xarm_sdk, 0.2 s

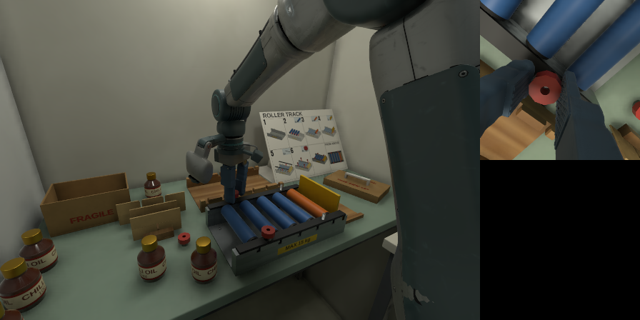R 526 -22 75, 0 -1 -100, -41 91 -1, 27. Base. Camera 60 212 377, 82 -46 -34, -48 -88 3
arm.set_servo_cartesian([526.3, -22.4, 75.2, -179.5, -0.5, -155.6])
arm.set_gripper_position(254)
base.move(0.0, 0.0, 0.0)

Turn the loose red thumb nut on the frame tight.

arm.set_servo_cartesian([535.8, -19.6, 74.8, -179.9, 0.3, -185.6])
arm.set_gripper_position(170)
base.move(-0.1, 0.0, 0.0)
